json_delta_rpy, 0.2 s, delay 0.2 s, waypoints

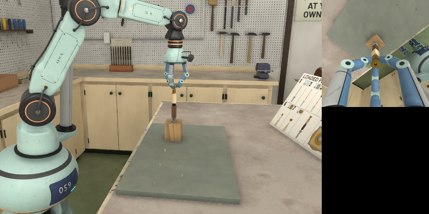R 373 347 1176, 0 0 -100, -86 -52 1, 20, tips 0 -17 146, 16 9 146, -17 9 146. Base. Camera 753 -739 1397, -36 89 -27, 93 38 0

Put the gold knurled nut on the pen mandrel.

{"arm": {"position": {"x": 0.0, "y": -0.1, "z": 0.0}, "rotation": {"roll": 0.0, "pitch": -0.5, "yaw": -22.0}, "grip": 0.04, "thumb": {"thumb_x": 0.0, "thumb_y": 6.6, "thumb_z": -3.0}, "index": {"index_x": -7.6, "index_y": -3.7, "index_z": -3.6}, "middle": {"middle_x": 7.3, "middle_y": -4.0, "middle_z": -3.1}}, "base": {"forward": 0.2, "left": 0.6, "turn_left": 0.0}}
